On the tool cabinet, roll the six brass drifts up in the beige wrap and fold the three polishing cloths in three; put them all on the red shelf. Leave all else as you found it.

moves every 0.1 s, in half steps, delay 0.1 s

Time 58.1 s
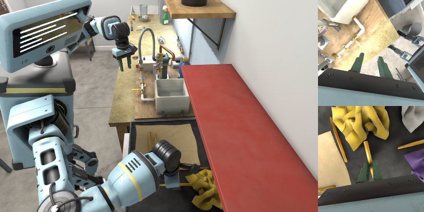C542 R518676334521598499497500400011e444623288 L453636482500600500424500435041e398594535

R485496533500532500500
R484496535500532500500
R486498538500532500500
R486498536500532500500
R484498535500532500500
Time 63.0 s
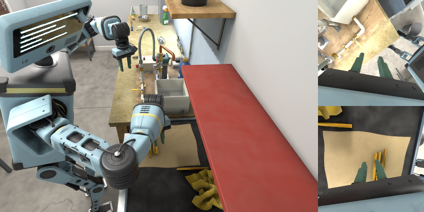C542 R503673379512597478409503460024e473616316 L453636482500600500424500435041e398594535

R526496474497468497500
R524496473497470497500
R523498475497470497500
R525498476497468497500
R523496475497468497500
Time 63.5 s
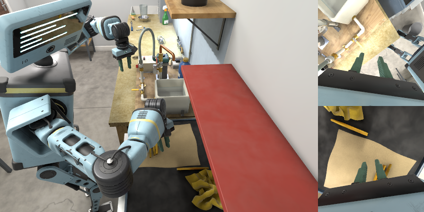C542 R510672372522596480425503434024e469616310 L453636482500600500424500435041e398594535

R523496475497468495500
R523496477495468495500
R523498477495470497500
R525496476497470497500
R525496476497468497500
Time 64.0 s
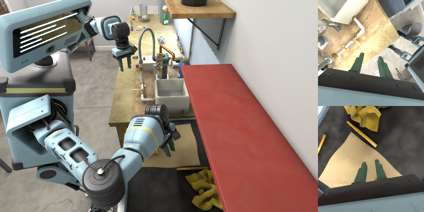C542 R516671365530594484448502415024e464618304 L453636482500600500424500435041e398594535

R523496477497468497500
R520498478497468497500
R522500481497470497500
R522502481497470497500
R526504480497468495500
